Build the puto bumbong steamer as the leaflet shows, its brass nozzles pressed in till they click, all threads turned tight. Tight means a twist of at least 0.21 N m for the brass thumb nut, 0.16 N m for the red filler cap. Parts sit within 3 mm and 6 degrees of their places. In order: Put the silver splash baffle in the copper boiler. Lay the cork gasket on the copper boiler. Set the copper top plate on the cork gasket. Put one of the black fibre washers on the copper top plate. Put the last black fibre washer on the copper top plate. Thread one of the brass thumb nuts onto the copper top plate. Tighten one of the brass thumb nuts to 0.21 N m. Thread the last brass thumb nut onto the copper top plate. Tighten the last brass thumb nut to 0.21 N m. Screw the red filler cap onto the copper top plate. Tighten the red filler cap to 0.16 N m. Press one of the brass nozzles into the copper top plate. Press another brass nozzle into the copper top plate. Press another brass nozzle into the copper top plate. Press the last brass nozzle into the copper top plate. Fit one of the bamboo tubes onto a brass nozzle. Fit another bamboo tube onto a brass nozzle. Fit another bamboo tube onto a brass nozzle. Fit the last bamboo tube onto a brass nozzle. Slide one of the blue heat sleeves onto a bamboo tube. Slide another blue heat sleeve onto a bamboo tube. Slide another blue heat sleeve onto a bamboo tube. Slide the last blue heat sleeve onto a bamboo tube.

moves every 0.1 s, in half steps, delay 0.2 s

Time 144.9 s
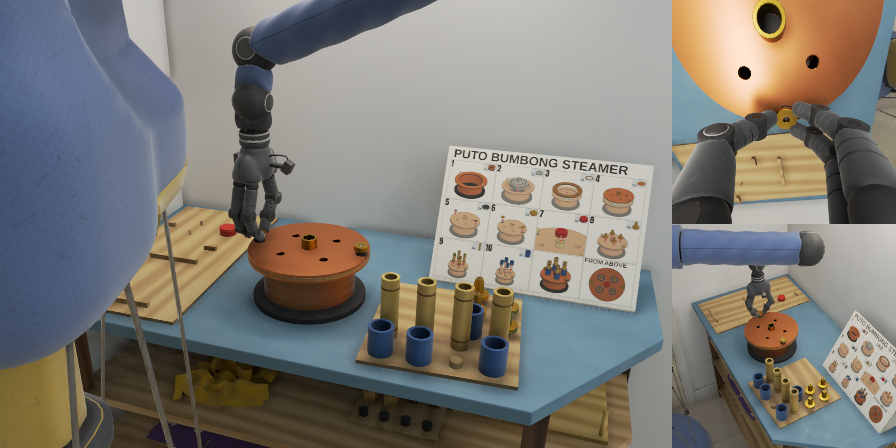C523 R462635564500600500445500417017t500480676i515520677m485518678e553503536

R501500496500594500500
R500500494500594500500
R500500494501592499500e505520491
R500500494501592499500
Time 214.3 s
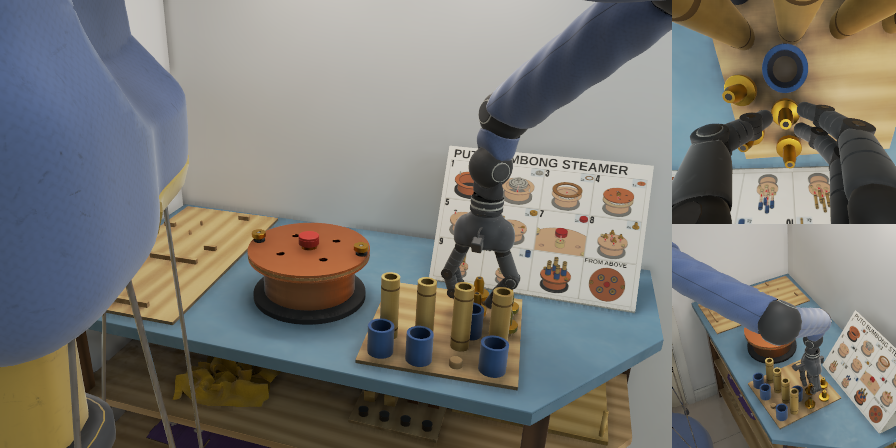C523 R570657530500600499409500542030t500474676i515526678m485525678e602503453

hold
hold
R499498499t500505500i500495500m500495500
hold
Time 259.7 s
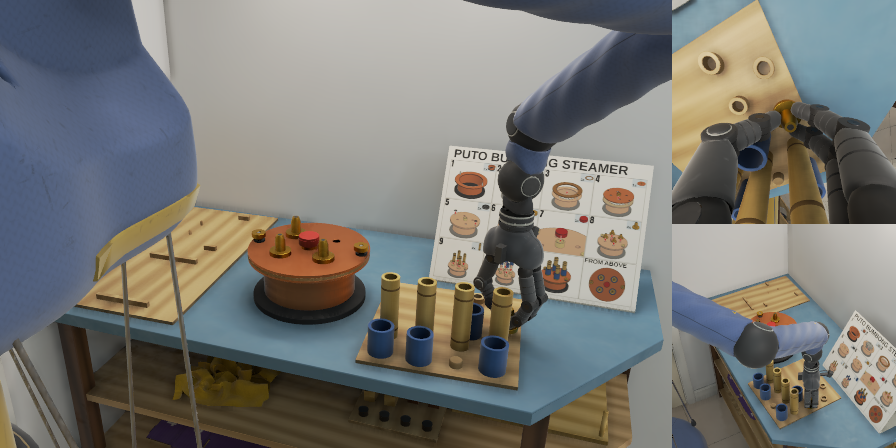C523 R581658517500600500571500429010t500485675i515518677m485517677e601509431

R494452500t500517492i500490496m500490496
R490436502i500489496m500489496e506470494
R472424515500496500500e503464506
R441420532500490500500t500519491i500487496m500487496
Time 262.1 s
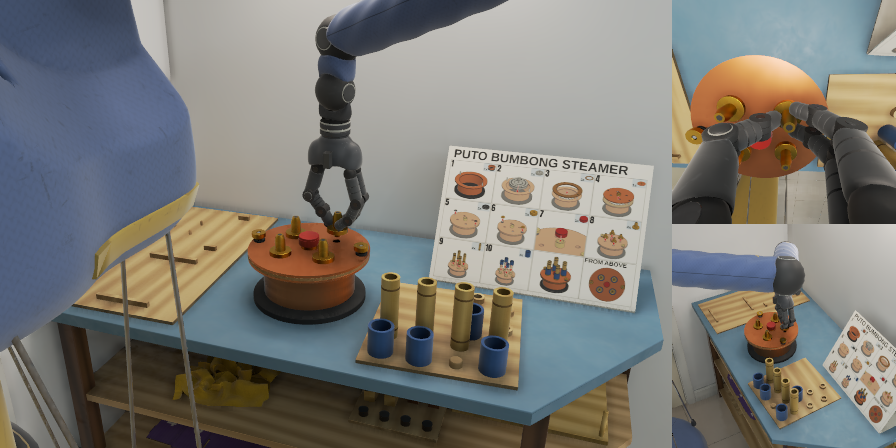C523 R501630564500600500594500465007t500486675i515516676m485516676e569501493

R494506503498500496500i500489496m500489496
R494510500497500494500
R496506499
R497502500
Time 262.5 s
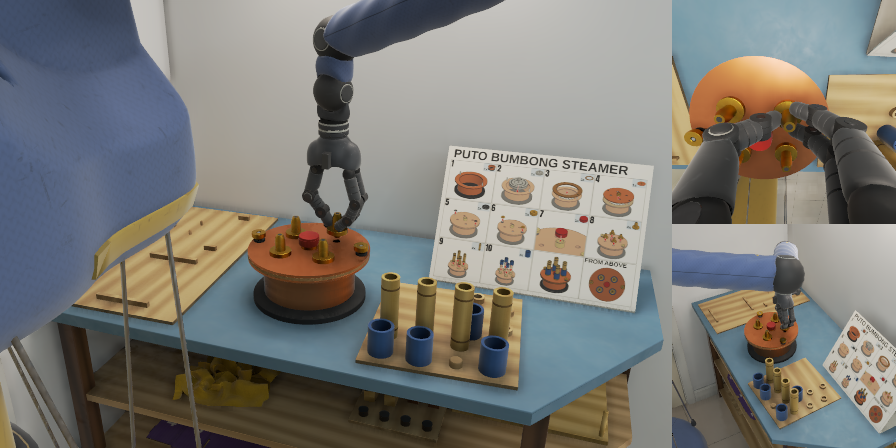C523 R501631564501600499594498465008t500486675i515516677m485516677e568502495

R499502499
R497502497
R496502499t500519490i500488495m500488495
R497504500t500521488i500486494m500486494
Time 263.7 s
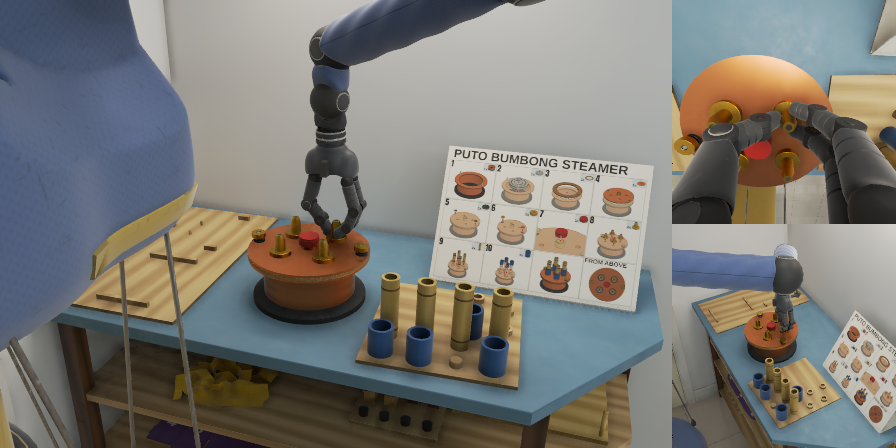C523 R501635564503600498594497465007t500486675i515516676m485515676e565504496

hold
hold
R499512499
R499508499
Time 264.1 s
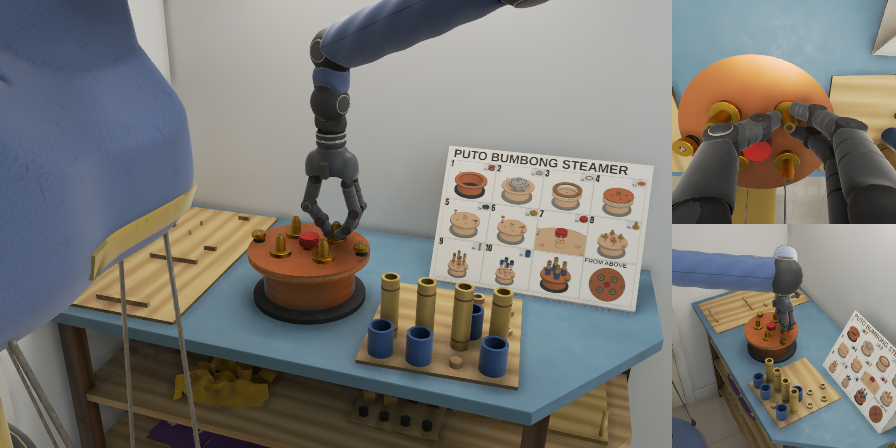C523 R501636564502600499594497465007t500486675i515516676m485516676e566505496

R499500499
R499494499
hold
hold
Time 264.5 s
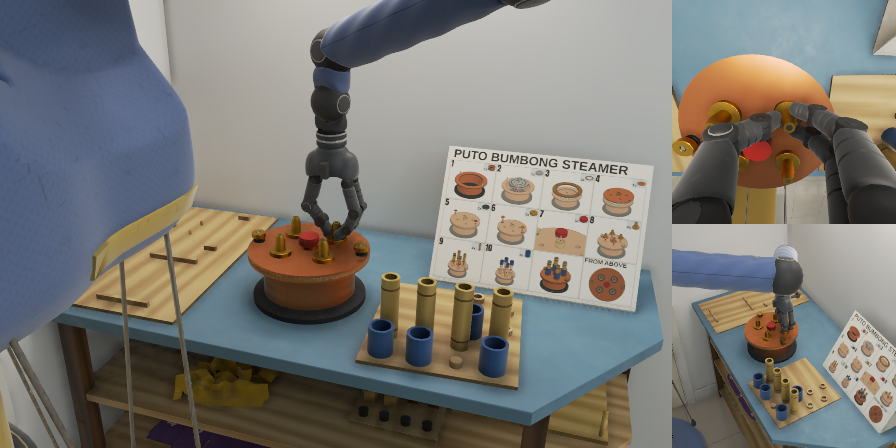C523 R501636564502600498594497465007t500486675i515516676m485516676e566505496

R499492499t500512495i500491497m500491497
Rt500499500i500499500m500499500
R499490499t500499500i500501500m500501500
R497488497t500497500i500503500m500503500
R496476499t500497500i500504500m500504500
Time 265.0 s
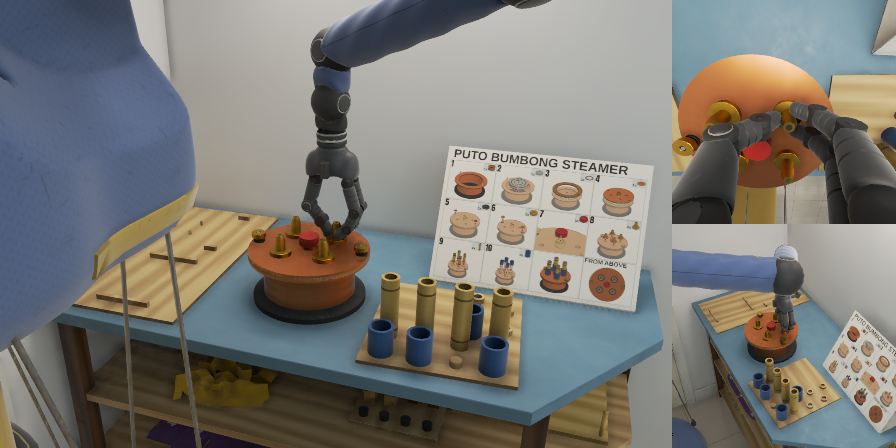C523 R501636564502600498594497465008t500486675i515516676m485516676e566505496

R496464499t500490500i500509500m500509500
R499454499t500486501i500514501m500512501
R501454496500502500500i500509501m500509501
R504464487500508500500m500505501
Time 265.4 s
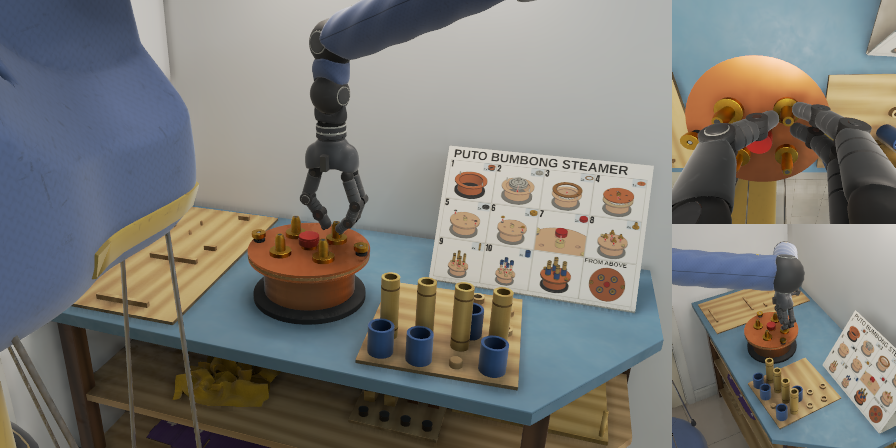C523 R501631564503600498594497465018t500480676i515521677m485521677e567502495

R511478471500518500500
R530486437501542499500m500501500e544486451
R550490404503564500500t500499500m500501500e561468431
R557496386503574500500e576486403
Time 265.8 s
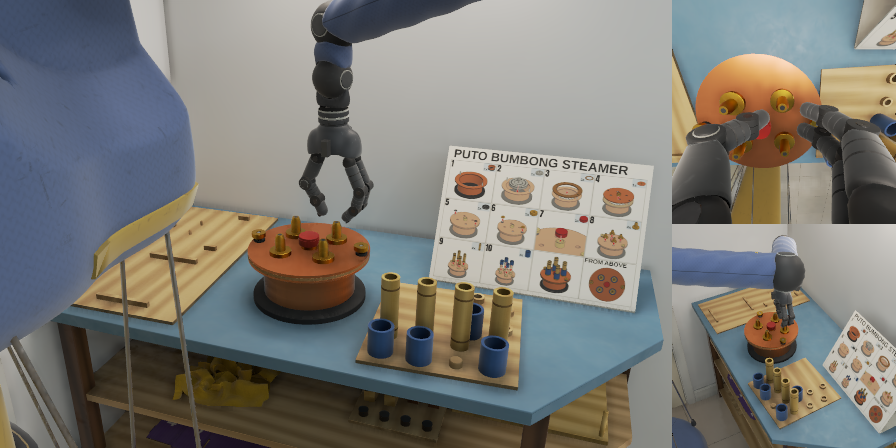C523 R502623561502600499591497459038t500469677i515530678m485529678e570498492

R558504381501576501500e574512394
R557510388501574501500
R553520393499570501500
R543516411499560501500
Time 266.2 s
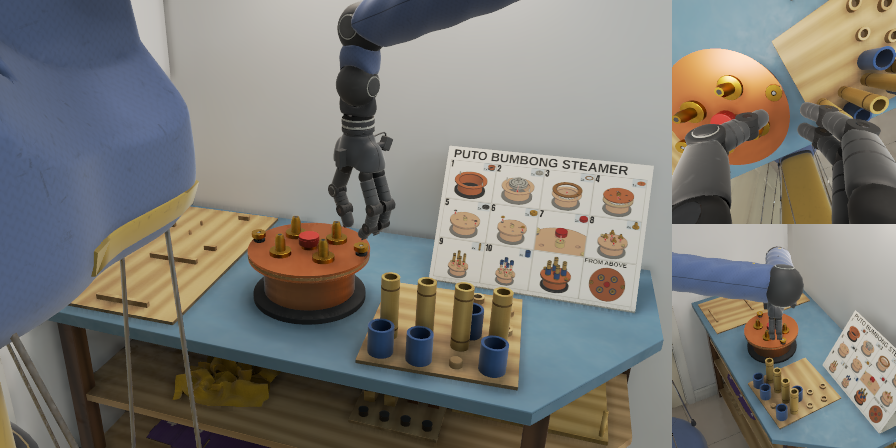C523 R514623538502600500558499418040t500468677i515530678m485530678e586494472

R532520431500546500500
R519520457500530500500
R508516477500516500500
R503508491
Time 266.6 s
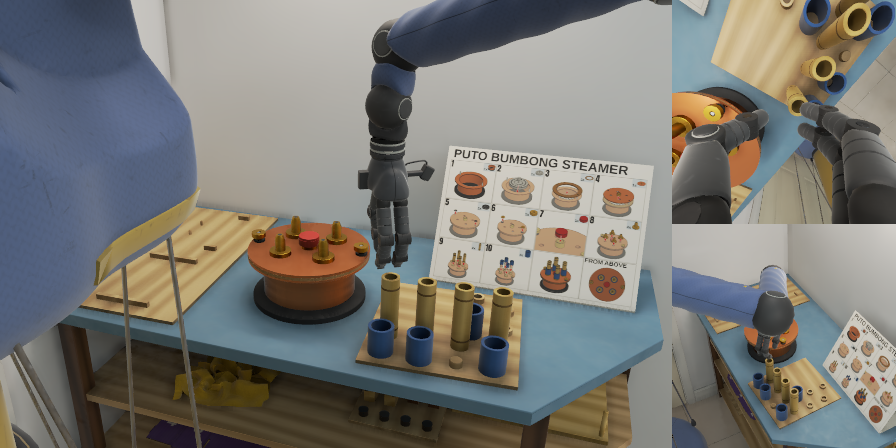C523 R524627519500600500519500402040t500468677i515530678m485530678e596500451

hold
hold
hold
R498512496t500499500i500501500m500501500
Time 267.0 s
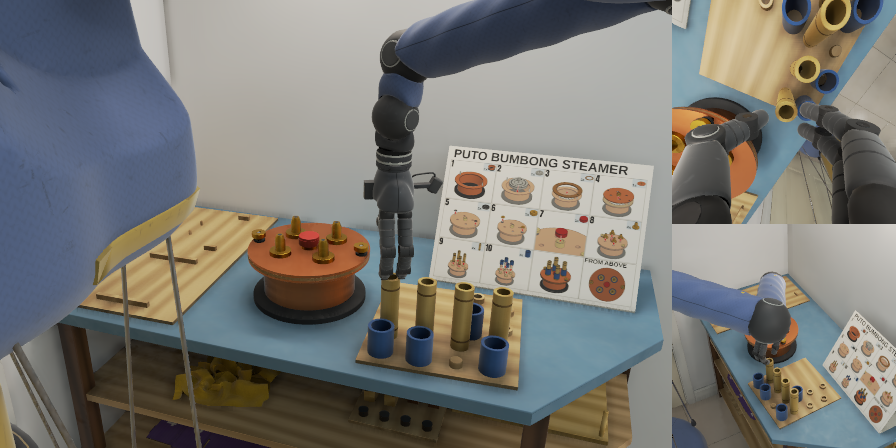C523 R526630515500600500508500400040t500468677i515530678m485530678e597502448

R500526497
R500540497
R497542500m500501500
R496536499
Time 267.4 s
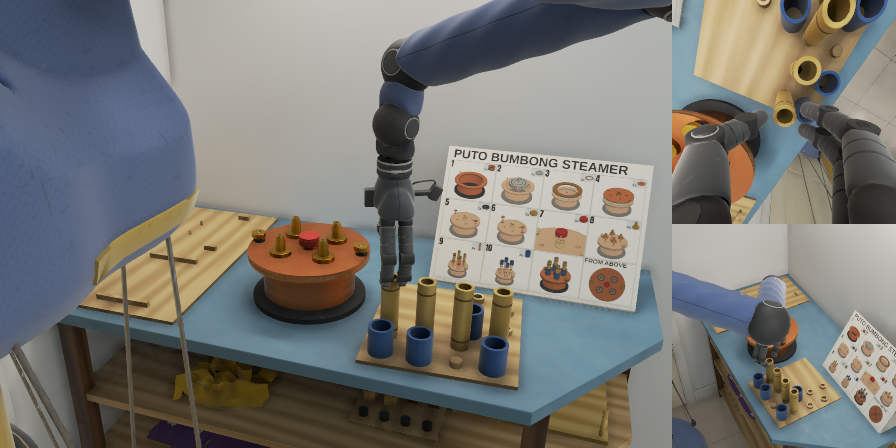C523 R527634515500600500509500400041t500467677i515531678m485531678e597503448

R497524500
R497510500
hold
R497498497
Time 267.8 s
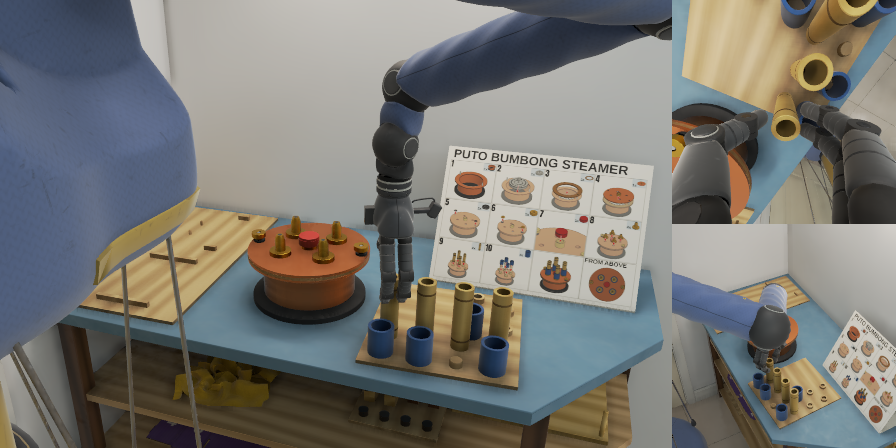C523 R527642515500600500509500400042t500467677i515531678m485532678e596508449

hold
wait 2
Rt500505500i500496500m500495500
hold
Rt500505500i500496500
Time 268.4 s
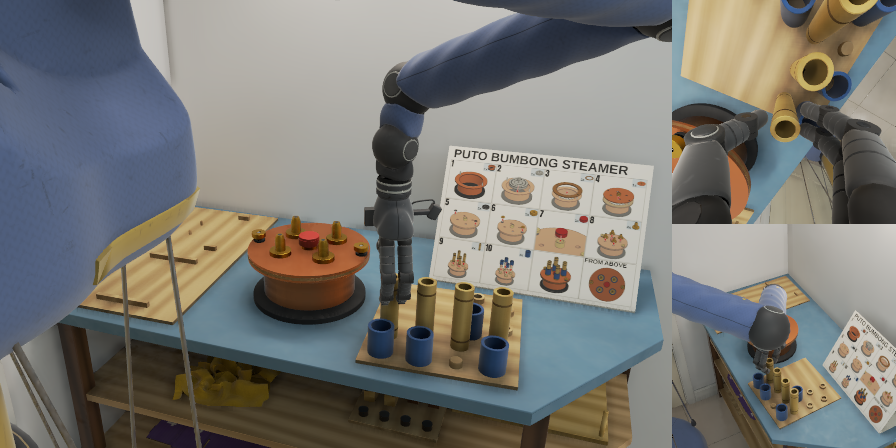C523 R527642514500600500509500400042t500467677i515531678m485532678e596509448

Rt500505500i500496500m500495500
Rt500505500i500496500m500495500
Rt500505500i500496500
Rt500502500i500496500m500495500
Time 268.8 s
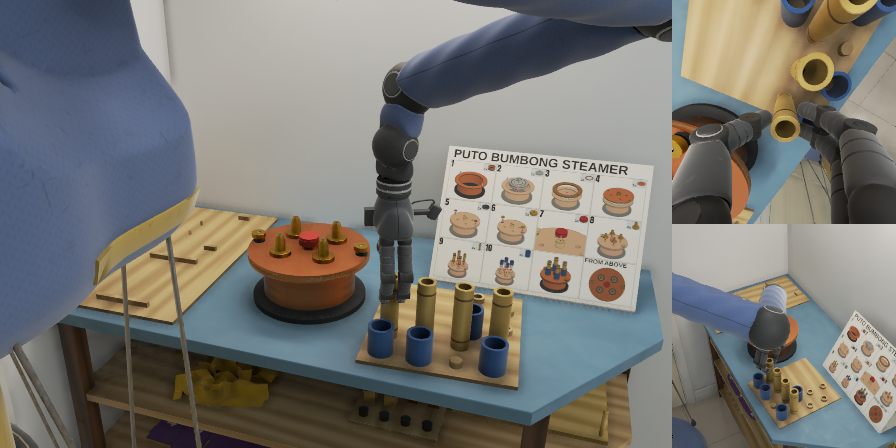C523 R527642515500600500509500400031t500473677i515527678m485526678e596509448

Rt500503499i500499500m500498500
Rt500508497i500495498m500495498
Rt500514495i500491497m500491497
R497488500t500515494i500490496m500489496
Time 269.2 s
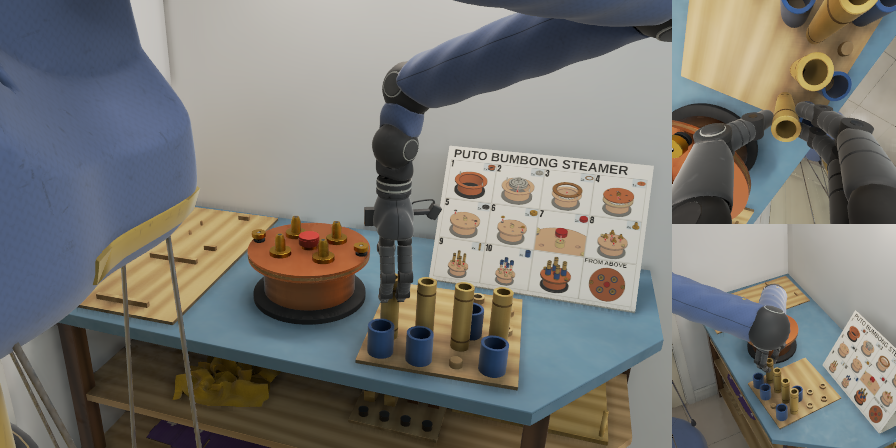C523 R527642515500600500509500400026t500475677i515524678m485523678e596509448

R497470500i500489497
R496446502t500514495m500489496e504466498
R494424503
R483408517
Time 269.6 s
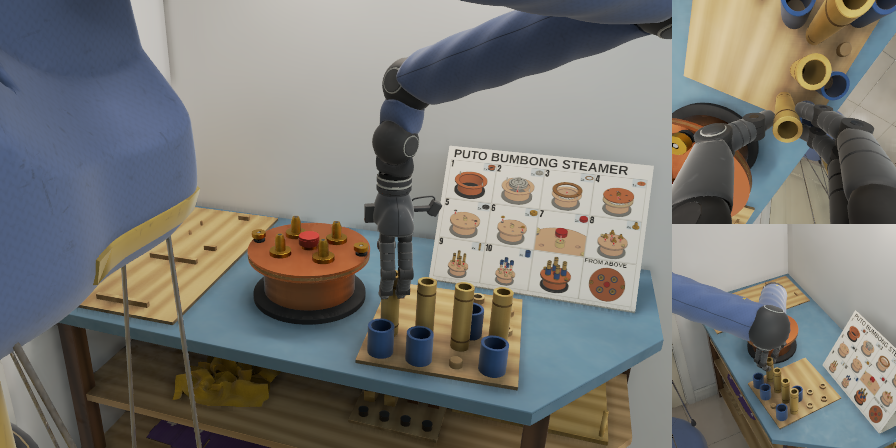C523 R527640515500600500509500400023t500478676i515523677m485523678e596508448

R466400539
R448404561
R433416579e461458587
R423432589e449462603
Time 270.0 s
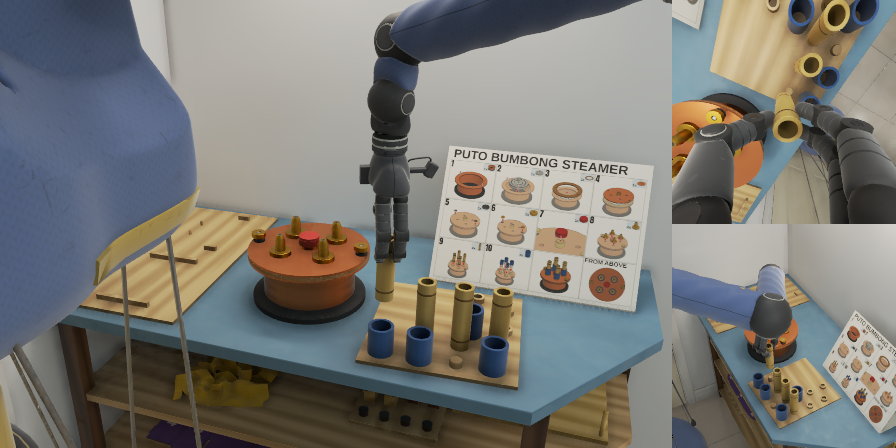C523 R524624517500600501509501400023t500478676i515523678m485523678e596497451

R417446592e443472603
R416456594e432458603
R419464594e426448601
R420474592e420448595
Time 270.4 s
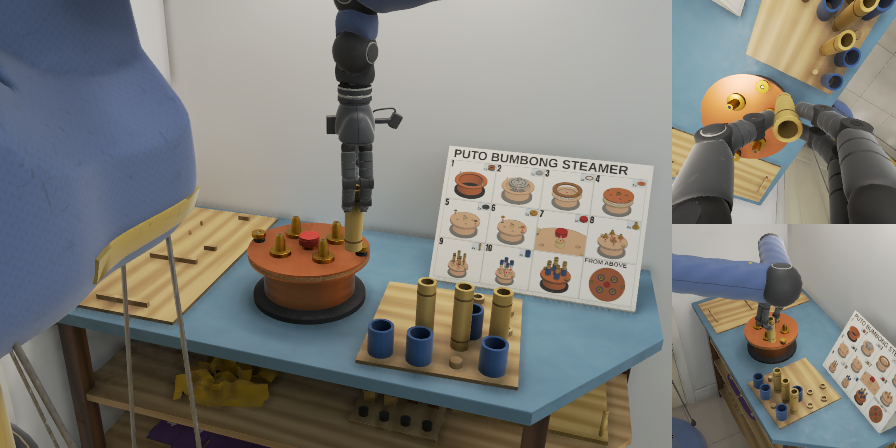C523 R510607535500600500509500400023t500478676i515523678m485523678e585489473

R420484590e413454591
R427492582e423478575
R439500569e435502560
R456508549
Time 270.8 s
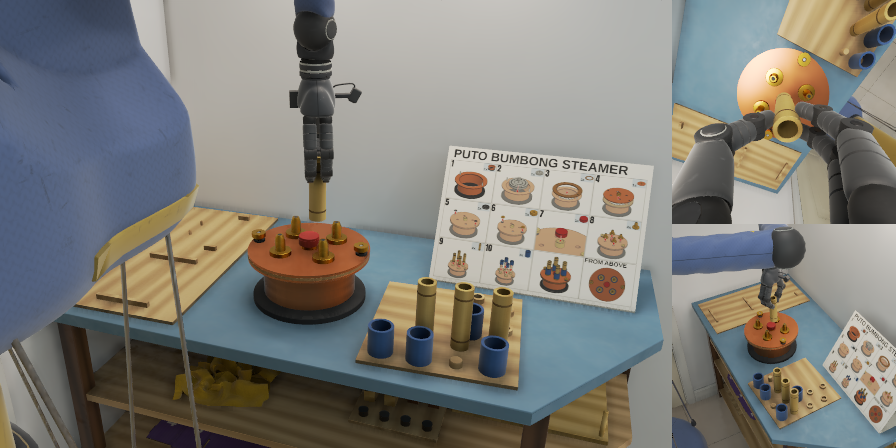C523 R492601556500600499509499400023t500478676i515523678m485523678e567477496

R477512525
R490508507
hold
hold
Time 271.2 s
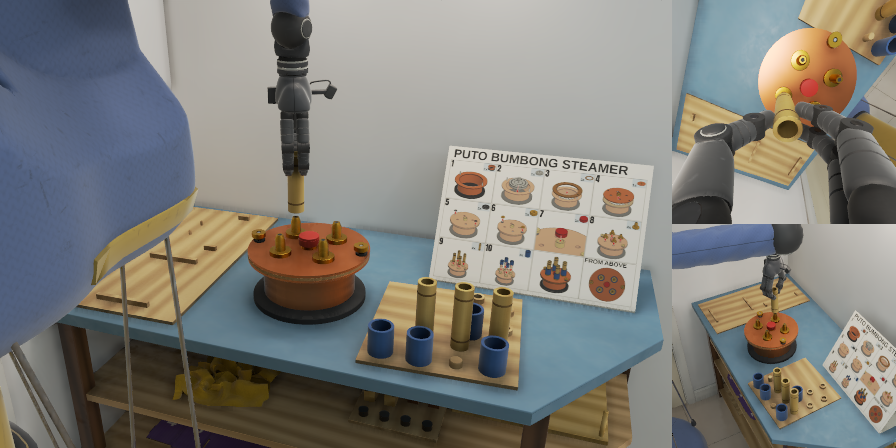C523 R481602570500600499509499400023t500478676i515523678m485523678e556478505

hold
hold
R493506502497500497500e479498516
R492516503494500494500e468490525
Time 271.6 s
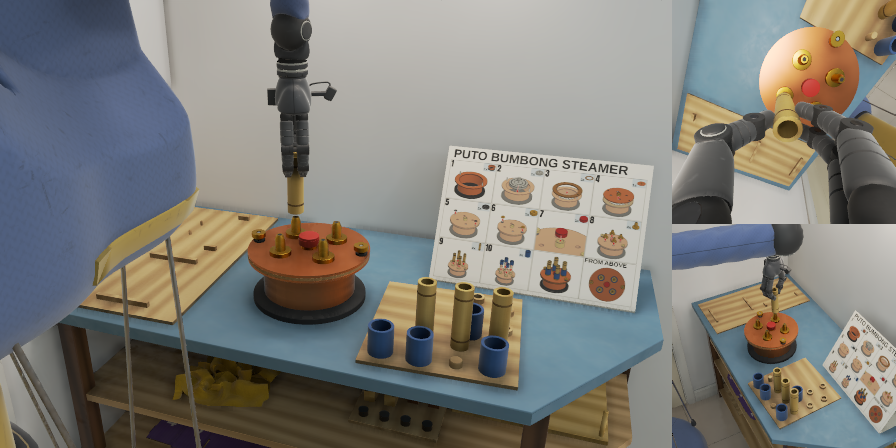C523 R481603571500600500509500400023t500478676i515523678m485523678e556478506

R492516503496500496500e472488520
R494514500e485492510
R498516496
R500520497
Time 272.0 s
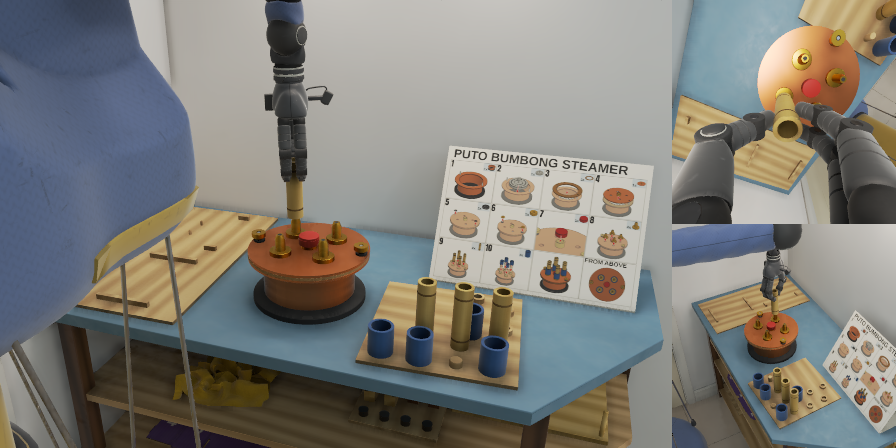C523 R480606571502600497509497400023t500478676i515523678m485523678e551476509

R499524499
R496524499
R497518500
R497512500
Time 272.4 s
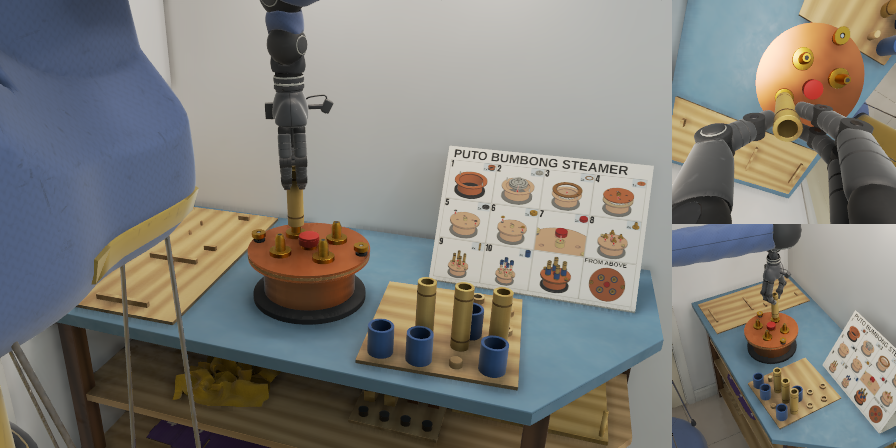C523 R480611571502600497509497400023t500478676i515523678m485522678e550478510

R497508497
R497504497
hold
hold
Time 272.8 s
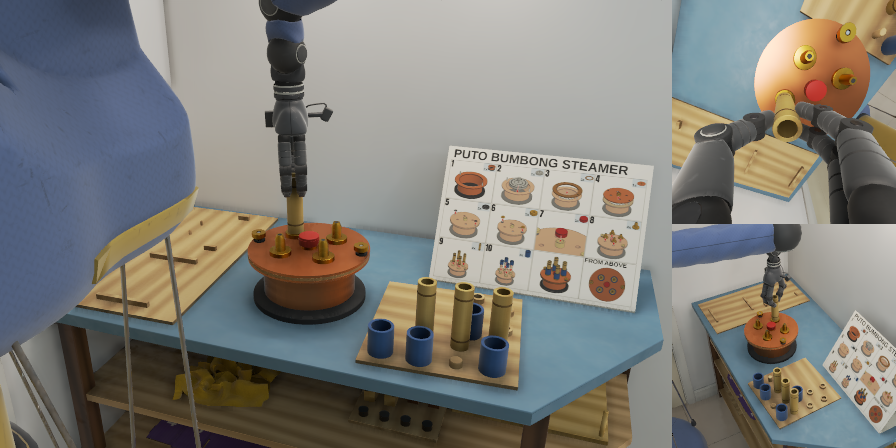C523 R480614571502600497509497400022t500478676i515523678m485522677e550480511

Rt500506498i500494498m500495498
Rt500499500i500499500m500499500
Rt500498500i500501500m500501500
Rt500498500i500503500m500503500
Rt500497500i500504500m500504500
Rt500493500i500507500m500508500
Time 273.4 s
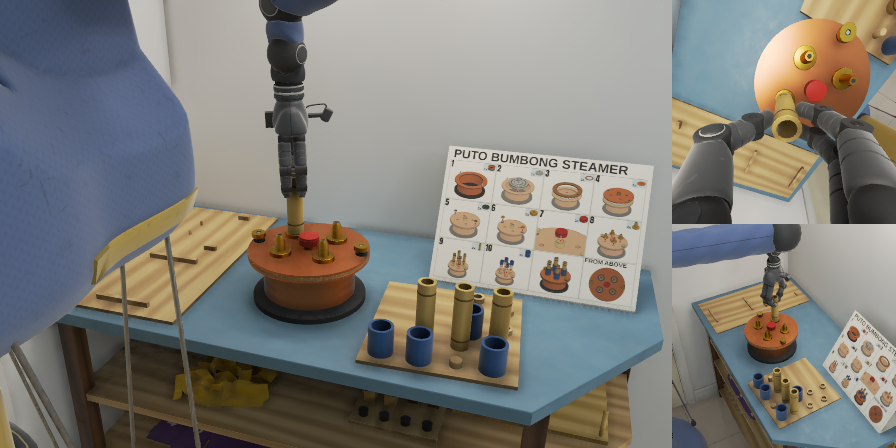C523 R480614571502600497509497400025t500476676i515524678m485523677e550480511

Rt500493500
hold
hold
hold
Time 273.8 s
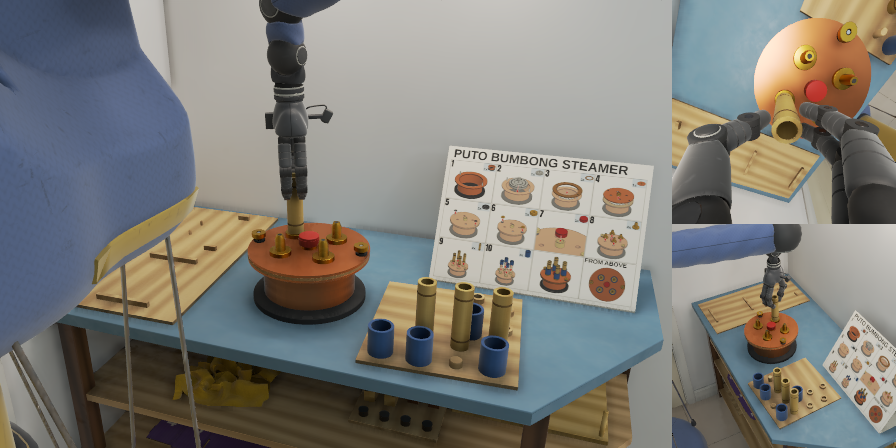C523 R480615571502600497509497400038t500470676i515530678m485530677e550480511

R497490500
R497474500
R499456499
R497442497
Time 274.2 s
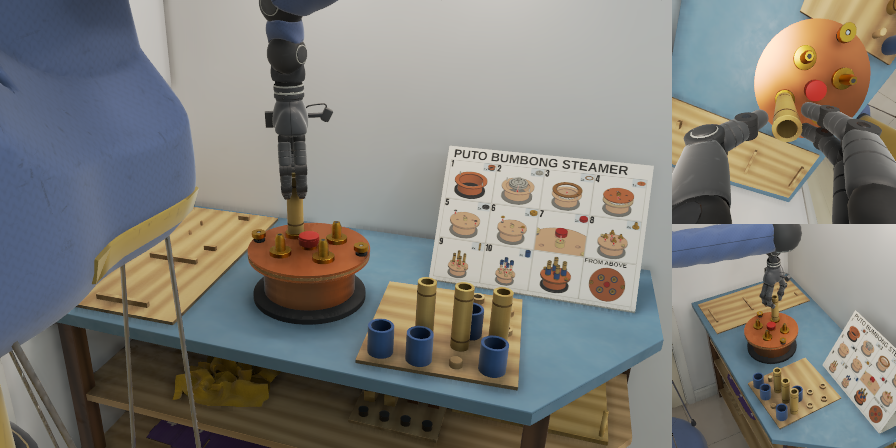C523 R480614571502600497509497400042t500468676i515532678m485532678e550480511

R498446496
R501468493
R519482480e518488484
R544488457e544486462
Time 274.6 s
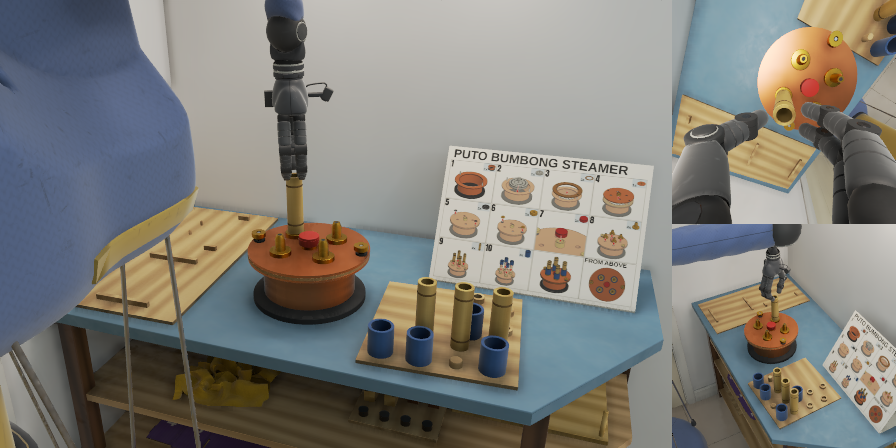C523 R480603571502600497509497400042t500468676i515532678m485532678e551474509

R566492433e568488440
R579502418
R584508412501500501500
R587514412
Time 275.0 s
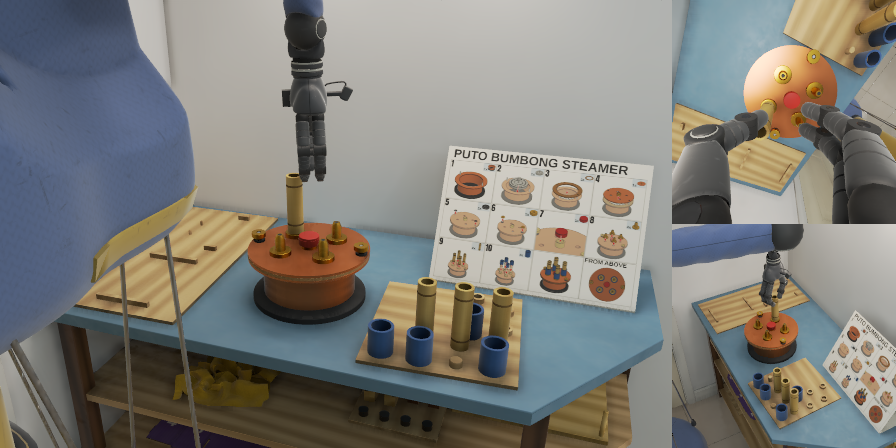C523 R489602562503600497509497400042t500468676i515532678m485532678e561470500

R583518416e574508411
R583524416499500501500e569512408
R583528416e568518402
R583532416500500500500e566522397
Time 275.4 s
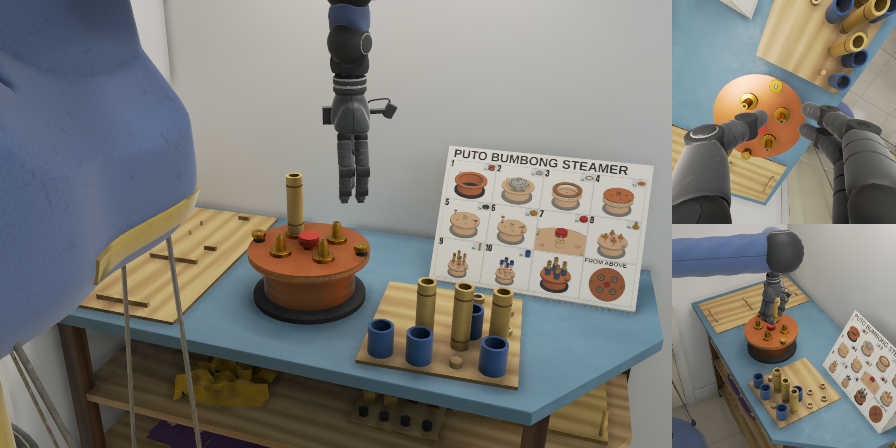C523 R508605543502600499509499400042t500468676i515532678m485532678e579471481

R580538419e557526400
R577544419500500500500e550530401
R568546429e543528408
R557552441500500500500e536554416
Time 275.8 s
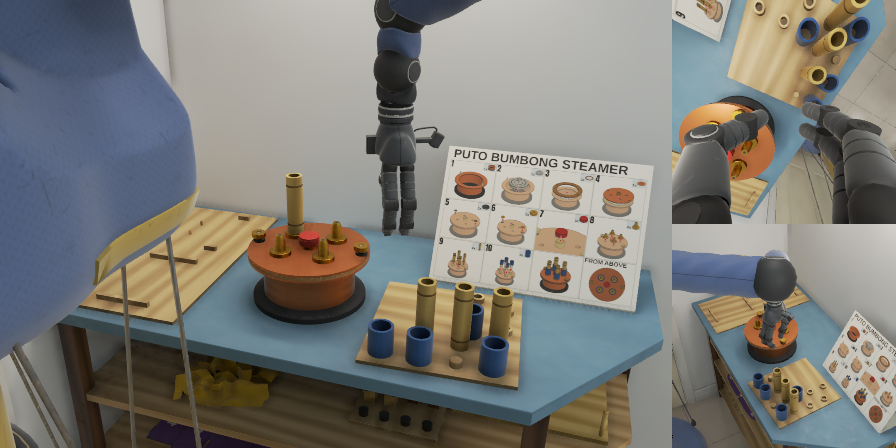C523 R527613524501600499509499400042t500468676i515532678m485532678e592476458

R537550458
R521546475e515548461
R508530491
R501512496
